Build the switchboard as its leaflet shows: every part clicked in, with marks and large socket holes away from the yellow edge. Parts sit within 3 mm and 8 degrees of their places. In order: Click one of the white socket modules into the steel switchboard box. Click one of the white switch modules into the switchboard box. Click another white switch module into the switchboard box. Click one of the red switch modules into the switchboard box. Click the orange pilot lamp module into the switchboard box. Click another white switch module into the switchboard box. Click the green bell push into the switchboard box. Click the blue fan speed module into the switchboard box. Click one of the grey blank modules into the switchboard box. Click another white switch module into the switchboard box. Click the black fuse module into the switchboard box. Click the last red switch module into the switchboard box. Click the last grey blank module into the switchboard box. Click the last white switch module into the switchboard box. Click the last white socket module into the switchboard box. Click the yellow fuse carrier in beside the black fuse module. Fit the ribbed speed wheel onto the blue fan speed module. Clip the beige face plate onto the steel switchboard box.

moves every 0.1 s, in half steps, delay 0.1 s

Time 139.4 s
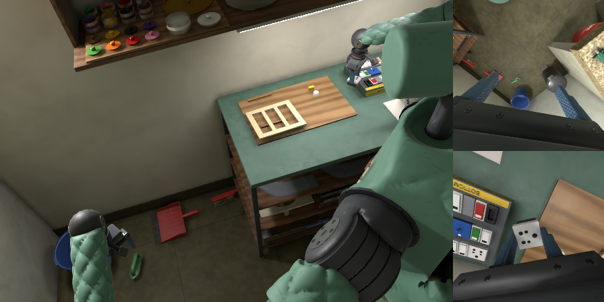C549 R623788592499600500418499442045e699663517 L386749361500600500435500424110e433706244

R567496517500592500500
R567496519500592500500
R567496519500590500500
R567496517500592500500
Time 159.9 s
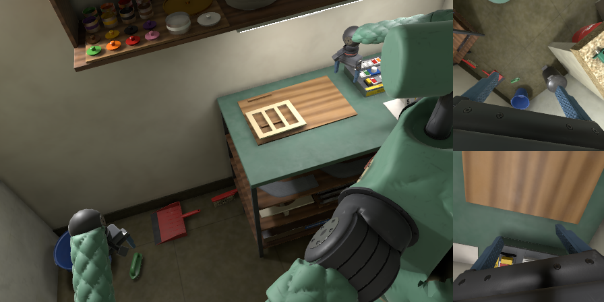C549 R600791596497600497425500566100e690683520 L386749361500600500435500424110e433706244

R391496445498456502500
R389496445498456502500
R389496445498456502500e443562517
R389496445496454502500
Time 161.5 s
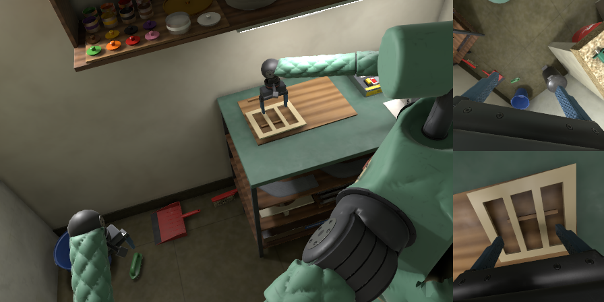C549 R520796557503600491405500470100e639722528 L386750361500600500435500424110e433705243

R502504500
hold
hold
hold
hold
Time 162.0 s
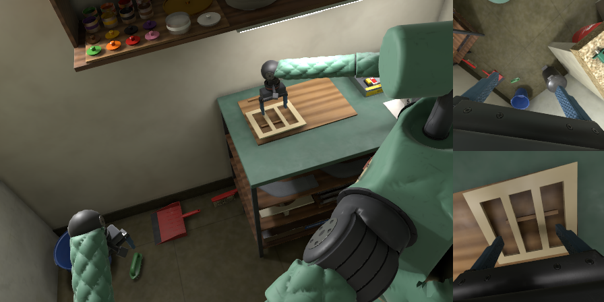C549 R519796557503600491405500470100e639723528 L386750361500600500435500424110e433706243

R504498500
R506498500
hold
R502498500500498500500
R502498500
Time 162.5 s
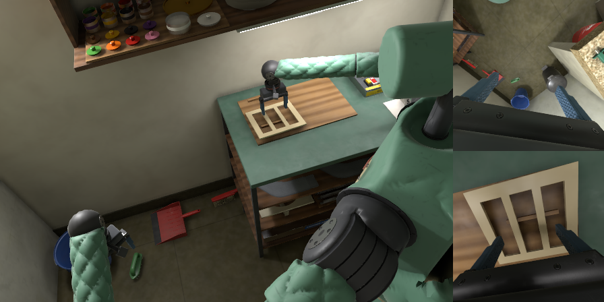C549 R520797558503600491405500469100e639722528 L386749361500600500435500424110e433705243

hold
R502506500
R502530500
R502548498
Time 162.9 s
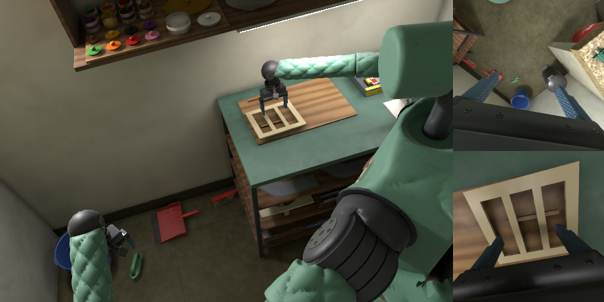C549 R520800558503600491405500469100e638724527 L386750361500600500435500424110e433706243

R504546496
R504534496
R504520498
R502510498
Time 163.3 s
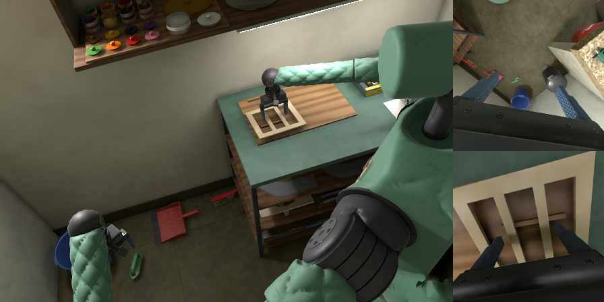C549 R520808557503600491405500469100e637727525 L386750361500600500435500424110e433705243

hold
R502500500500500500460
R502498500500500500460
R502498500500500502460
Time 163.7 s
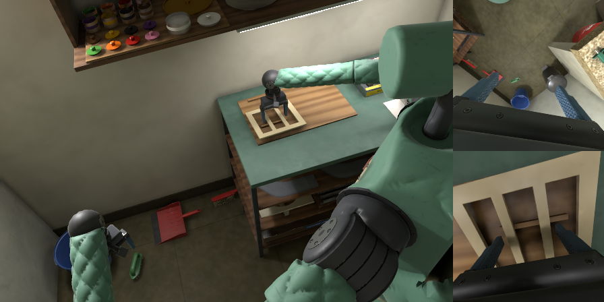C549 R520809557503600491405500469098e637727525 L386750361500600500435500424110e433706243

R502498500500500502460
R502498498500500500490
R502498498500500500490
R502492500500500500490
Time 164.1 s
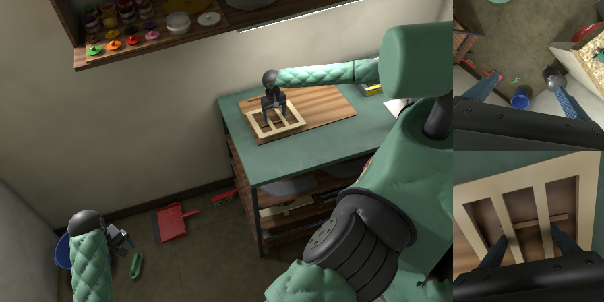C549 R520809557503600491405500469084e637727525 L386750361500600500435500424110e433706243

R502476500
R504450500
R508422502e503470516
R525412511500492502500
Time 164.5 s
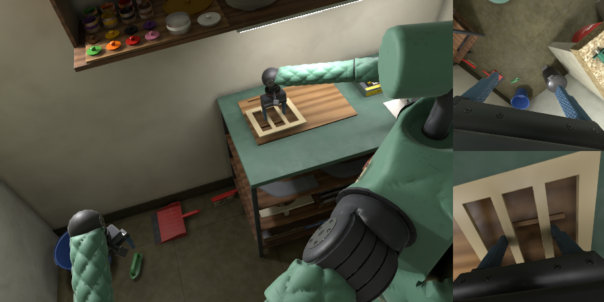C549 R520802557503600491405500469084e640723527 L386750361500600500435500424110e433705243

R558432531502476504500
R584466546504464504500
R597484551508458506500
R597494551508454506500
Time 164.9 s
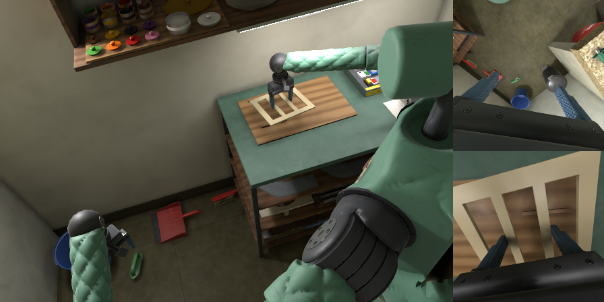C549 R536790566501600496416499446084e655712529 L386749361500600500435500424110e433705243

R595496554508450504500
R597496552506448502500
R596496550504448502500
R594496550502446500500
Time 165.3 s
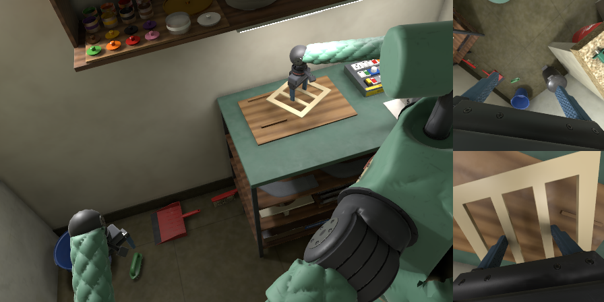C549 R555789576500600500439500421084e669701527 L386749361500600500435500424110e433706243

R596496550500444500500
R596496546500446500500
R600496547502446498500
R598496547502448500500
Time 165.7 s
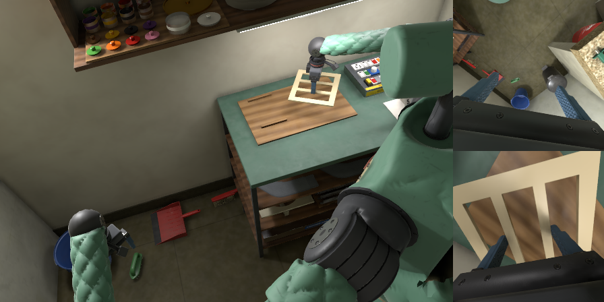C549 R579790589500600500482500402084e680691525 L386749361500600500435500424110e433706244

R598496545500450500500
R600496543500452500500
R598496539502458500500
R600494541502468498500
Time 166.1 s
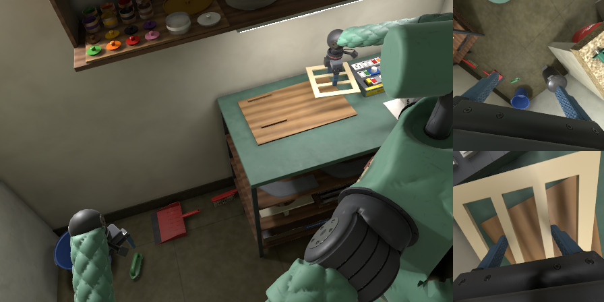C549 R600790599499600500518500402084e688683522 L386749361500600500435500424110e433706244

R602494539500482498500
R600496537
R600496535
R602494535
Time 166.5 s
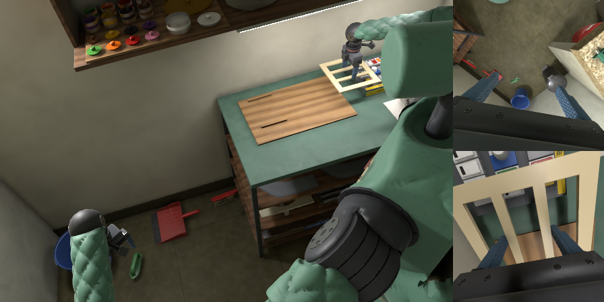C549 R620790608500600500526500403084e693676520 L386749361500600500435500424110e433706244

R604496533
R596498532
R587502528
R567508521502500500500
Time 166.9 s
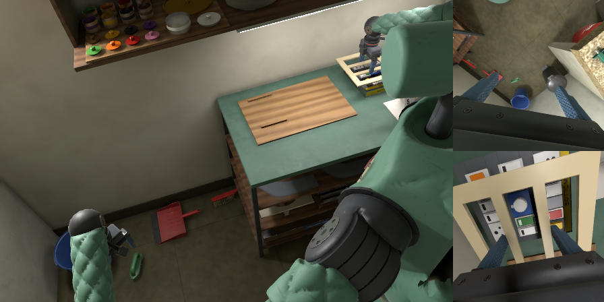C549 R642790616500600500526500403084e695672519 L386749361500600500435500424110e433706244

R539512512
R518512503
hold
hold
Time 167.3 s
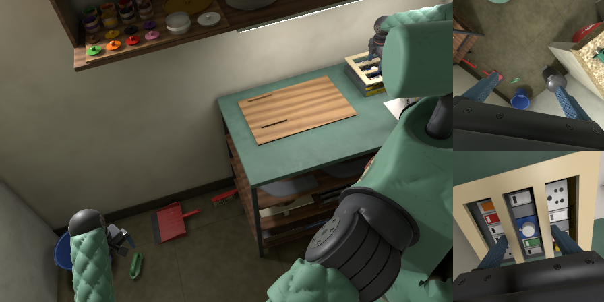C549 R650794618500600501526501403084e695674519 L386749361500600500435500424110e433706244

hold
hold
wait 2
R498496496
R498494496
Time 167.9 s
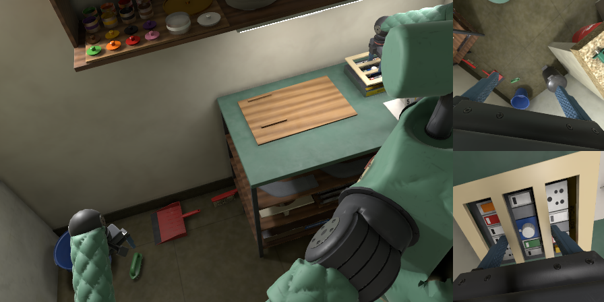C549 R650794618500600501526501403084e695674519 L386749361500600500435500424110e433706244

hold
R500494496
hold
hold
R500502498
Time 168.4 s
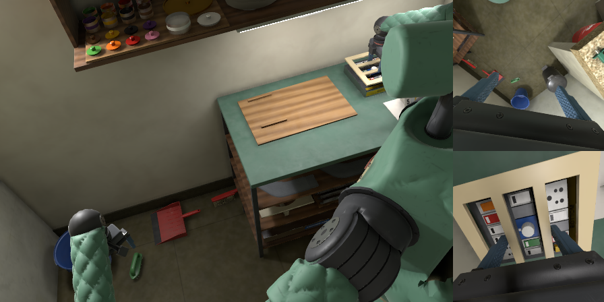C549 R649794618500600501526501403084e695673519 L386749361500600500435500424110e433706244

R500510498500498502500
R500516496
R500520496
R500520498
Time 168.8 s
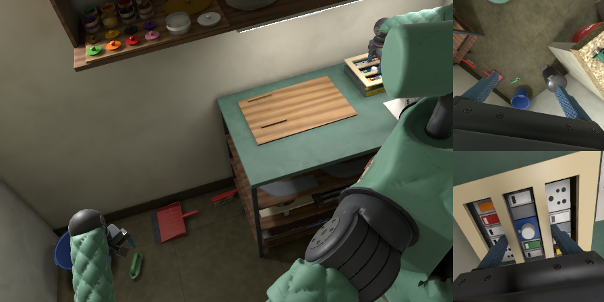C549 R649798618499600500527501404084e694676519 L386749361500600500435500424110e433706244

R502514498e484520509
R502506498
R502500500
R500500500
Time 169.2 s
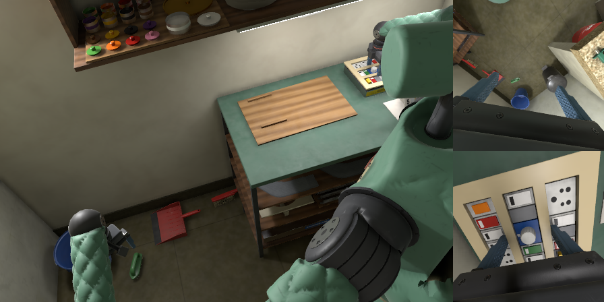C549 R649800618499600500527500404084e693678520 L386749361500600500435500424110e433706244

R498500498
R498500494
R498500492
R502500492
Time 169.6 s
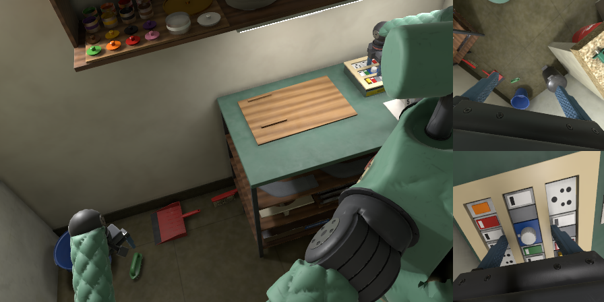C549 R649800618500600500527501404084e693678520 L386749361500600500435500424110e433706244

R504500492
R502500494
R500500496
hold
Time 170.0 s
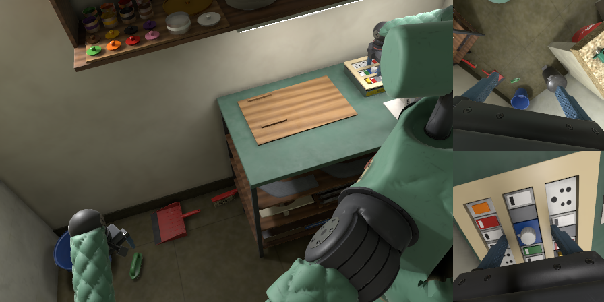C549 R649800618499600500527500404084e693678520 L386749361500600500435500424110e433706244

hold
R500498496
R500496496500500500510
R500496496500500502508
hold
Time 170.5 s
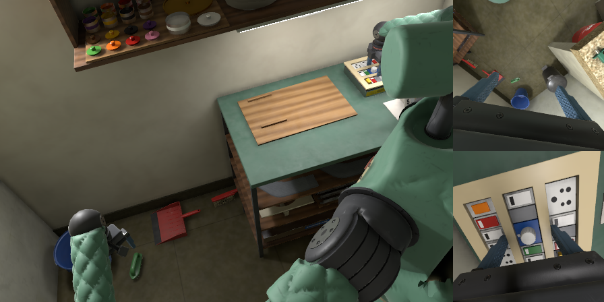C549 R649800618499600500527500404092e693678520 L386749361500600500435500424110e433706244

R500496496502500500500
hold
R502490496
R502484498500500500500
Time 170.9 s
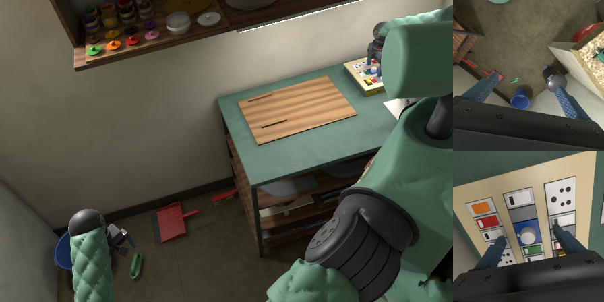C549 R649800618499600500527501404092e693677519 L386749361500600500435500424110e433706244

R500486498500500500466
hold
hold
R502494498
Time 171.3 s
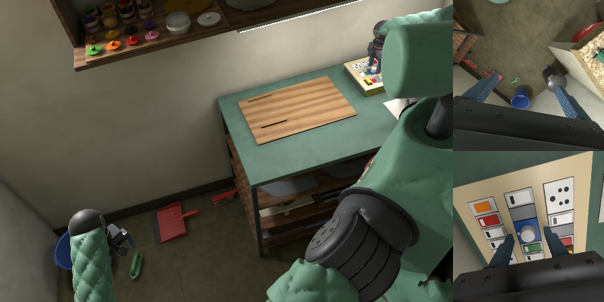C549 R649799618499600500527501404058e693676519 L386749361500600500435500424110e433706244

R502500498
R500510498
R500518496
R500520496
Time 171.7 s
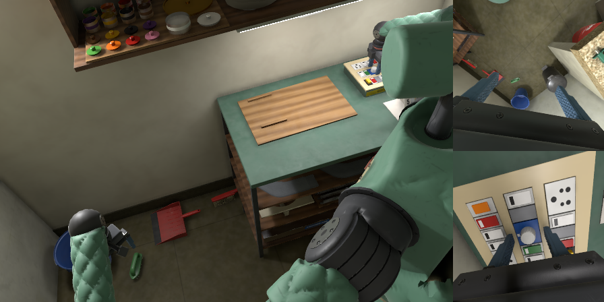C549 R649801618499600500527500404058e693678520 L386749361500600500435500424110e433706244

R500518498
R500526498500500500500
R500528498
R500526498
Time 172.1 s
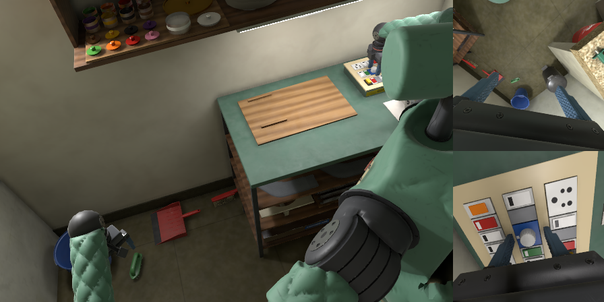C549 R649802618500600500527500404057e692680520 L386750360500600500435500424110e433706244

R500516498
R500502498
R500488498
R500476498
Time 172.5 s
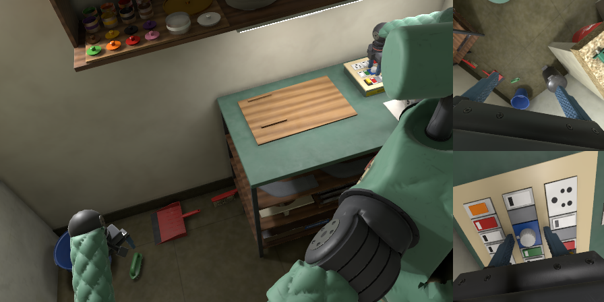C549 R649801618500600500527500404058e692679520 L386750361500600500435500424110e433707244

R502472496
R500480492
hold
hold
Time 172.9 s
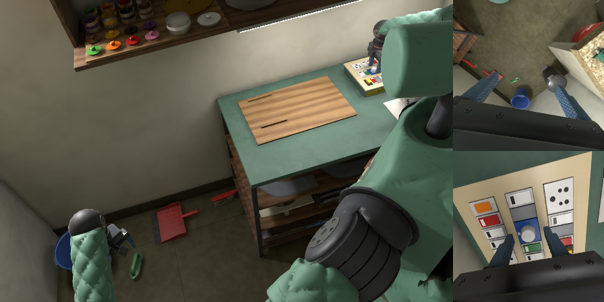C549 R649798618499600500527500404058e694676519 L386749361500600500435500424110e433706244

hold
hold
hold
R502496498
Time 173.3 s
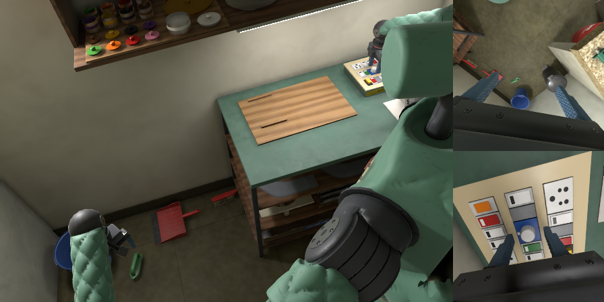C549 R649799618499600500527500404058e693676519 L386749361500600500435500424110e433706244

hold
hold
hold
hold
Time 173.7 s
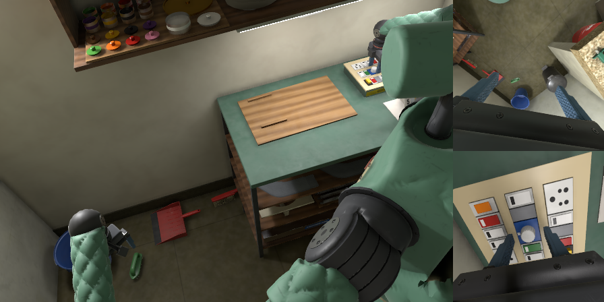C549 R649798618499600500527500404058e694676519 L386749361500600500435500424110e433706244

R500478498
R500454498500500500540
R502420498500500500540
R502396496500500500540
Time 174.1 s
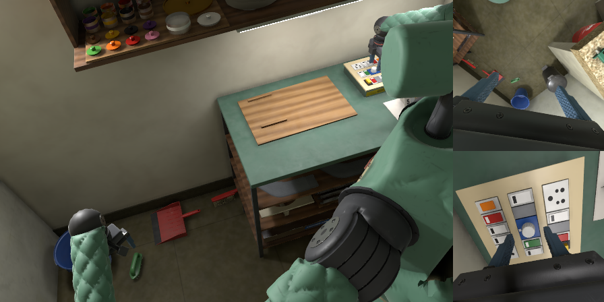C549 R649790618499600500527500404066e696670518 L386749361500600500435500424110e433706244

R502392496500500500540
R500408496500500500523
R500436498
R500462500
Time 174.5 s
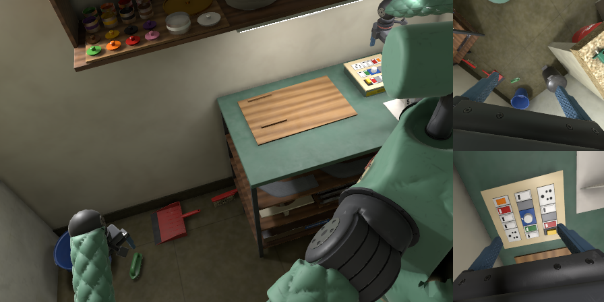C549 R649770618500600500527500404110e700660516 L386749361500600500435500424110e433706244

R500480500
hold
hold
hold
